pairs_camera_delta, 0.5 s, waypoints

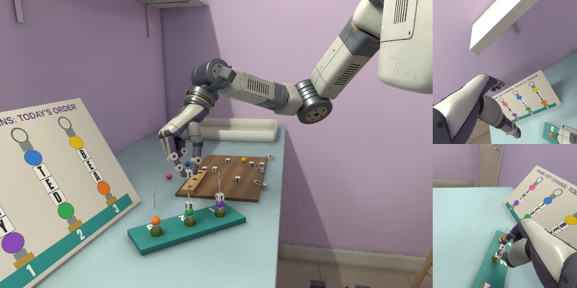R -60 53 680, 19 98 -5, -87 14 -47, 3, tips 15 33 124, 16 57 126, 7 45 63, -10 43 55, -22 42 51. L -217 -290 587, 2 97 26, 98 4 -21, 96, tips 15 12 123, 21 -106 124, 4 -106 125, -13 -107 122, -28 -104 102. Camera 364, -2 -97 -26

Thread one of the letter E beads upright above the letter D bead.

R: position x=+1 y=+36 z=+10 rotation rx=+0.0 ry=+0.6 rz=+0.2 grip=-3 thumb thumb_x=+2 thumb_y=+13 thumb_z=-4 index index_x=+2 index_y=-11 index_z=-4 middle middle_x=+0 middle_y=+0 middle_z=+0 ring ring_x=+0 ring_y=+0 ring_z=+0 little little_x=+0 little_y=+0 little_z=+0 | L: position x=+0 y=+0 z=+0
